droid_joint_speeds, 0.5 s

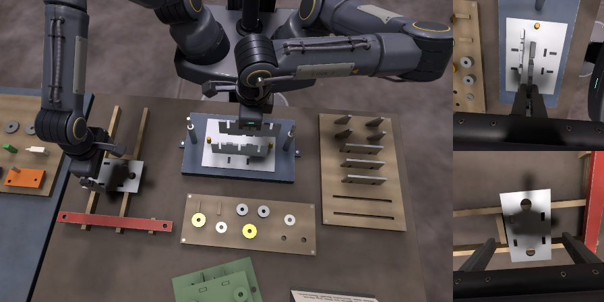R joints 7 34 -7 84 -18 59 -94, 517 -335 69, 0 0 -100, 100 0 0, 108. L joints 13 56 78 98 -62 95 -12, 406 22 153, 1 1 -100, -100 -1 -1, 6. Torso joints 484. Base. Camera 765 11 801, -40 -5 -91, -10 100 -2

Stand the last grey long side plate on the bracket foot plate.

[0.00, 0.00, 0.00, 0.00, 0.00, 0.00, 0.00, 0.02, -0.08, 0.14, -0.15, 0.30, -0.14, -0.25, 0.32, 1.00, 0.000, 0.000, 0.000, 0.000]
